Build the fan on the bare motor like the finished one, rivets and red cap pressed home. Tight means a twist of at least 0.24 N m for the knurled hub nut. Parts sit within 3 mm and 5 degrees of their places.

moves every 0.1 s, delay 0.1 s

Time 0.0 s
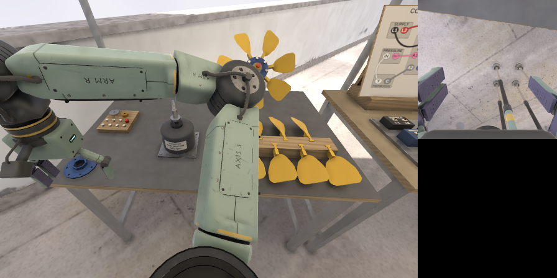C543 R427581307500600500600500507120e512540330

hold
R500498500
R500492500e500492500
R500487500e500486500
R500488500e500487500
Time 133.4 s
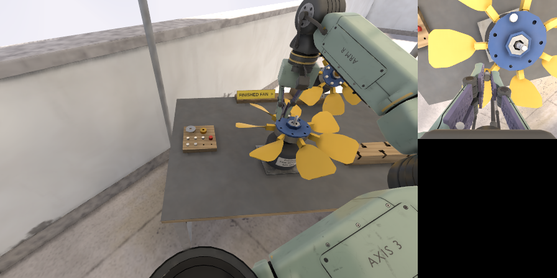C543 R560574362499600500597501476009e576545280

R528523490
R511521496
R501513500
hold
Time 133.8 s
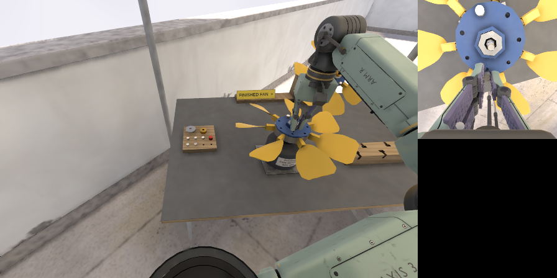C543 R570582358500600500596500473009e580550273

hold
R500500500
hold
R500503500
R501506500
R501507500
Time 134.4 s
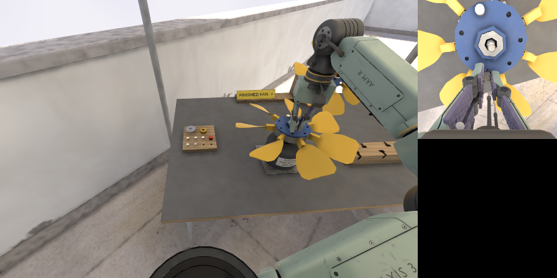C543 R570583358500600500596500473009e581551273

R500507500
R500507500
R500509501
R500511501
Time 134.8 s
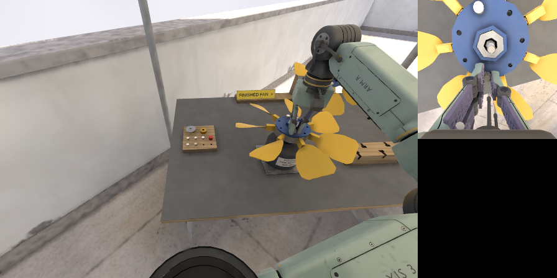C543 R570586358500600500596500473009e581552273

R500512500
R500512501
R500513501
hold
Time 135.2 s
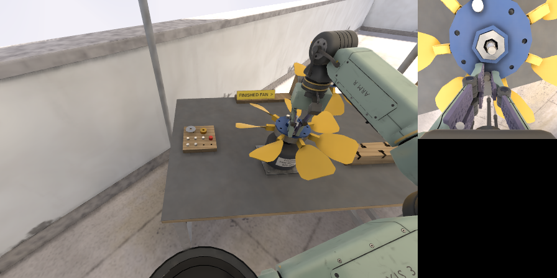C543 R570588358501600500596500473009e582553272

hold
R500505501
R500501501
R500499501
R500497501
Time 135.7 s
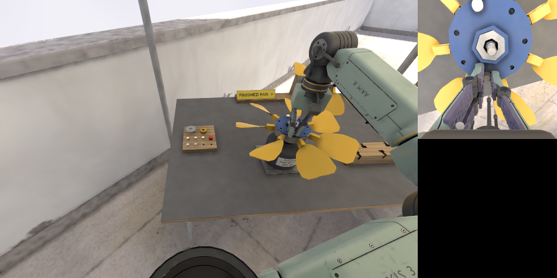C543 R570588358500600500596500473009e582553272

hold
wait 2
R500498500
R500499500501500500510
hold
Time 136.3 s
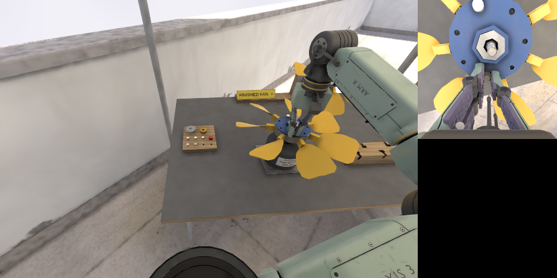C543 R570588358500600500596500473009e581553272

hold
hold
hold
hold
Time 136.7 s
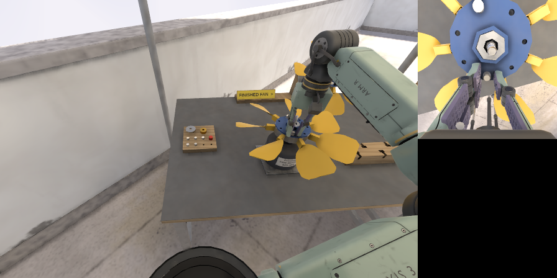C543 R570588358500600500596500473020e582553272

R498487501
R493474502
R476469507500498500503
R458475513500497500500
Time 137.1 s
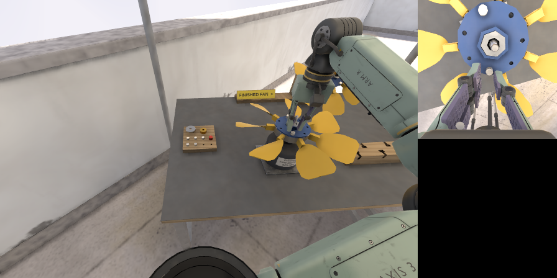C543 R568581359500600501596500473020e580550273

R445486518499495500500
R440498519499494500500
R440506519500494500500
R441510518501494500500e483497529
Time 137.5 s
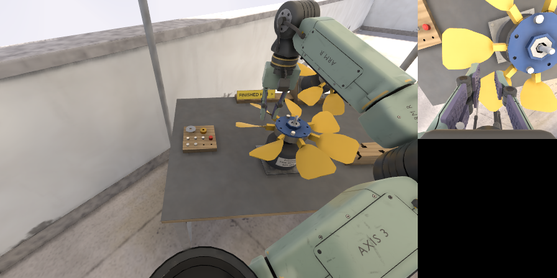C543 R545576366500600500598500480023e574546285

R440514518500493500500
R441516519500493501500
R443519518500493501500
R445523517501493501500
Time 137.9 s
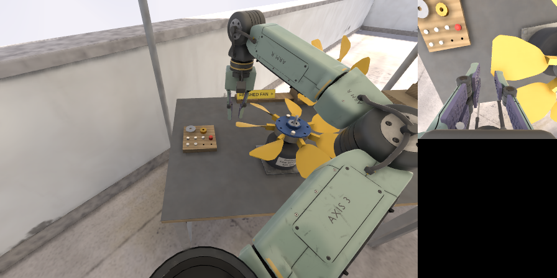C543 R519582374500600500600500490023e566545298

R446528517501493500500
R448533516500493500500
R455539514500494501500
R461546512501494501500
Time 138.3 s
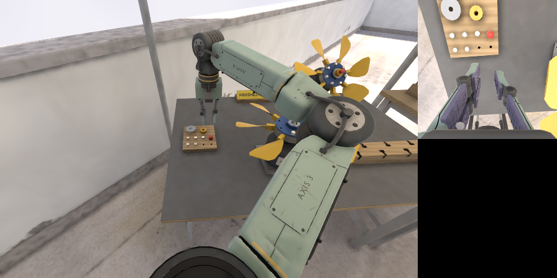C543 R497595381500600499600500501023e556550312

R471552510501495500500
R479555507501495500500
R490545504
R496533501500498501500
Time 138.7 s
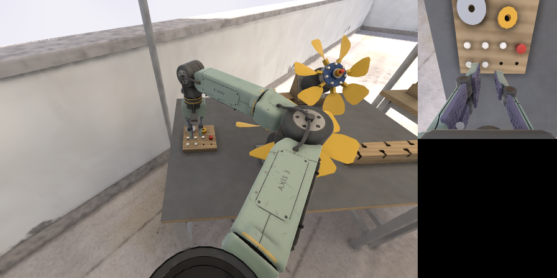C543 R485616384501600500600499508023e549560321

R500517500
hold
hold
hold
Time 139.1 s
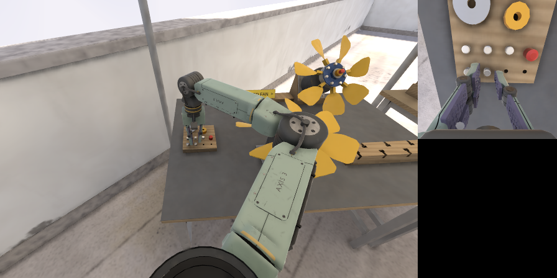C543 R485623385500600500600500509023e549564322

R500509500
R500517500501500500477
R500514500
hold
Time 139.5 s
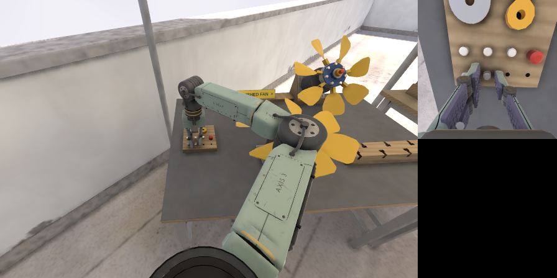C543 R485627385500600500600500509020e550566322

hold
hold
hold
hold
